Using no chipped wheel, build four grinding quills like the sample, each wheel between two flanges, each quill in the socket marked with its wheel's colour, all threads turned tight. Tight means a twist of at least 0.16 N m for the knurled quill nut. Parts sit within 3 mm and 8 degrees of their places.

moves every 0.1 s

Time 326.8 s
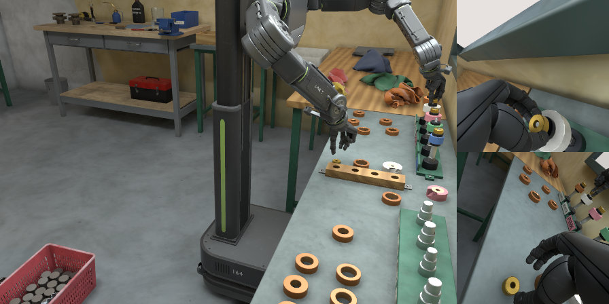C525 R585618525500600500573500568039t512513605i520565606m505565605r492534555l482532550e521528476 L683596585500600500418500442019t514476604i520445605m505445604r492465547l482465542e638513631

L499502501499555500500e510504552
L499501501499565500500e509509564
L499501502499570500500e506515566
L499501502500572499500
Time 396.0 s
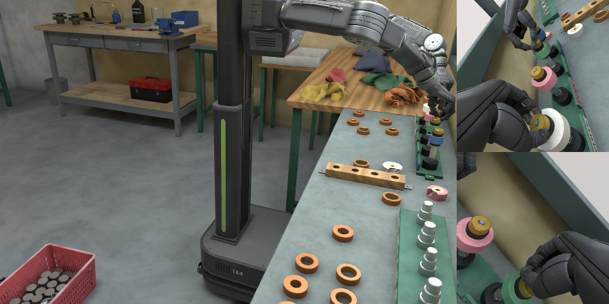C525 R664597539501600500598499480000t521541599i519546604m505551605r491536547l482535543e583521503 L683597585500600500498500600018t516475604i520443605m504446604r491464547l481465542e638531662

R496499498500498501500t492488504i501507501m501502500r500500503l501499503 L496499500500499499500t501500500i500499500m500499500r501501501l500501501
R496500498500491501500t491479505i501513501m500508500r500498507l501498506 L496499500500492500500t500501500i500499500e501494500
R496500498500481500500t491476505i501513501m500510501r500499504l500499504 L497499500501481500500t500502500i500498500m500498500
R496501498500470501500t489474504 L497499499501470500500t499502500i500498500m500498500
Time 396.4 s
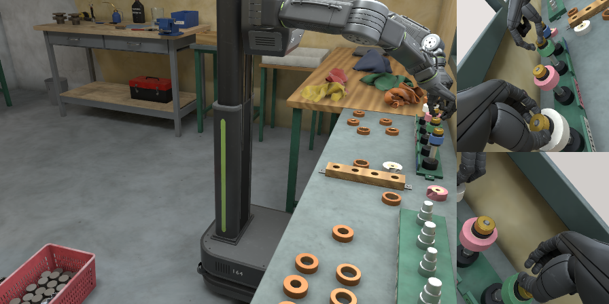C525 R664596539500600499600500492016t520531602i520559605m505559605r492534552l482533548e583521503 L683597585500600500487500599022t517477604i520441606m504444605r492465548l481466543e638529663

R495503497500461501500t488474503m500504500r500500502l500500501 L497499498501461499500t499504500i500496500m500496500
R498501497501456500500t489482500l500500501 L497499498500458499500t498505500m501495500r500501502l501501502
R500498498501456499500t499498500e498502498 L497498499499458500500t497505500i500499499r500501505l501501504e502474494
R501497499501466498500t503506500r500500502l500500501e496513497 L498498500498467500500l501501504
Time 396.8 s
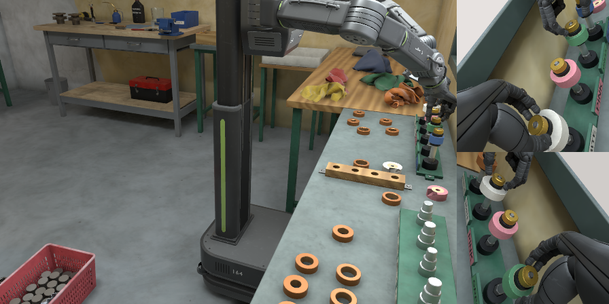C525 R663597538498600500593502536038t509510604i520561606m505562605r492534554l482533549e581520501 L682597585500600501446499584031t515482604i520438605m505439605r492466551l482467546e639519663

R501496501501479497500 L498498500498479500500i500501500
L499498500t499501500r499500502
R499499501500496499500l501500501 Ll500500501
Rt500501500 Lt499500500r500500502l500500501
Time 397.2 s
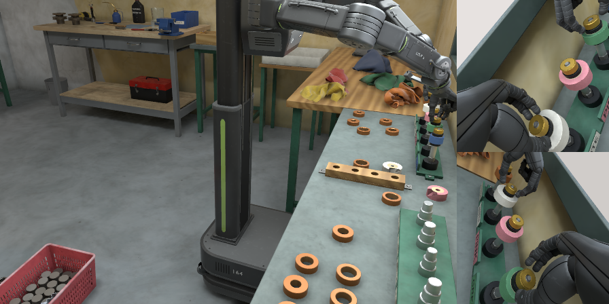C525 R664597538500600500588499548032t512516604i520561606m505562605r492534555l482533550e580522500 L683597585500600500435500576032t513483604i520439605m505438605r491466553l482467548e639518663

L499499500500499500500r500500502l500500501
Rt500501500 Ll500500502
hold
Ri500498500m500499500 Li500502500
Rt500505500i500494500m500495500 L498499500t500496501i500505500m501506501
R498499500500501500500 L498499500500501500500i500505500m501509501
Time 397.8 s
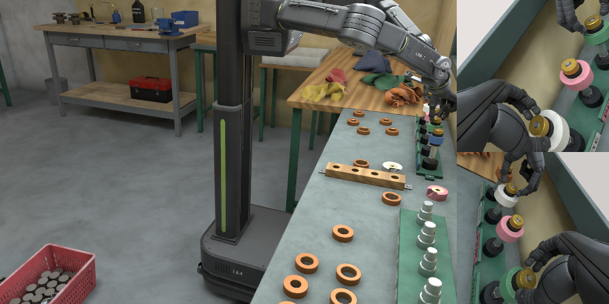C525 R664597538500600500588500548029t512518604i520559606m505560605r492534555l482533550e580523500 L683597585500600500435500576030t513482604i520441605m505439605r492466555l482467550e639518663

Ri500494500m500495500 Lt500496500i500506500m500504500
Rt500504500i500496500m500495500 Lt500495500i500505500
R499499501500501500500t500502500m500499500 L498500500500501500500t500496499i500501500m500503499
Rt501515496i499492498m500494498r500500498l500500499 Lt501483495i499507497m500510497r500500499l501500499
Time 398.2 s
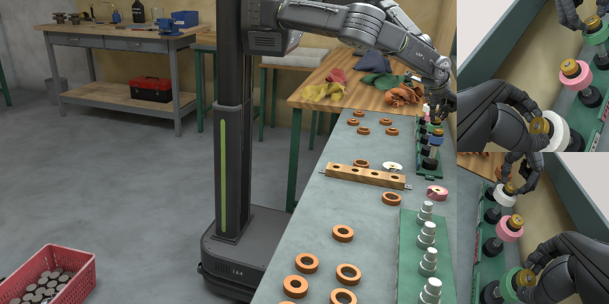C525 R664597538500600500588500547022t512521605i520555606m505555605r492534555l482533550e580522500 L683597584500600500435500576022t513478605i520445606m505444605r492466555l482467550e639518663

R499499501500507500500t503526490i498487495m500490495l500500498 L498500500500507500500t502473489i498513495m500515494r500500497l501500498
R498499500500515500500t503530488i497485494m500487494r500500497 L498499500500516500500t502475490
R498499501500526500500i497484494m499486494l501500498 L499499501500527500500t502477492i498511497m499513495l501500498
R498499501500536500500i497485495r500500498l501500498 L499499501500535500500t501478492r500500498l501500498
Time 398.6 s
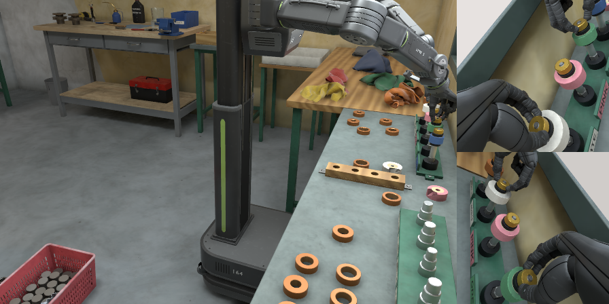C525 R663597538500600500593500536017t511524604i520553605m506555605r492534553l482533548e581519501 L683597584500600500446499584018t515476604i519446605m506445605r492466553l483467548e639518663

R498499501500543500500t505526489i498486495r500500498 L499499501500542499500t499479492i499511496m499512495r500500498
R499499500500547499500t507525491i498488496m500487495r500500498l500500498e510501510 L499499501500546499500t497478491i499513495r500500498l500500498
R500498500500539498500t509523492i498489496m500488496r500500498l500500498 L498499501499539500500
R500498500500525498500t510520493i497491497m500489496r500500498 L497499500498526500500t493476490i498514495m500512495r500500498l500500498
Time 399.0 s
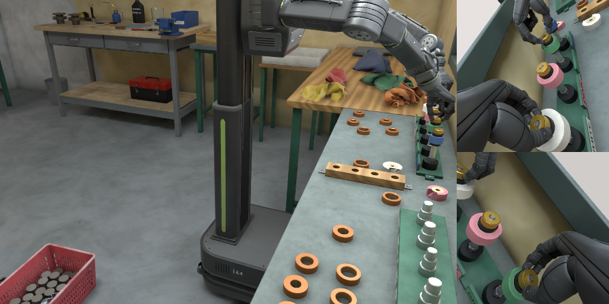C525 R663597538499600500600501491016t506524603i521551605m505556605r492534551l482533545e583518504 L683597585500600501487499599017t519475604i520444605m504447605r492466551l483467546e639528663

Rt512518494i498493497m500490496r500500498l500500498 Lt493476490i498515495r500500498
Rt513515496i498494498m500491497r500501498 Lt492476490i498517495l500499498
Rt514514496i498495498m500492497l500501499 Lr500499498
Rm499490496r500501499l500501499 Lt491477491i498516495
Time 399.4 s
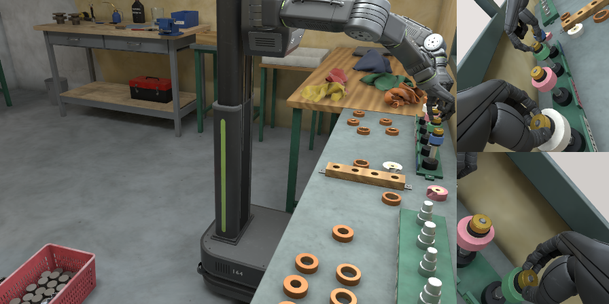C525 R664597539500600500598500481017t509524604i521551605m506556606r492535548l482534544e584518504 L683597585500600499498501600016t519475604i520444606m503448605r492466548l482466544e638530662

Rt511513496r500501499 Lt490478491m501510495l500499499
Rt502514495i499495498m499489495l500501499 Lt489480492i499514495r500499499
R498499499t495514495i499494498m500491496 Lt489482493m501509496
Rt496514495i499493498m500490496 Lt495484494i499512496m501508496l500499500
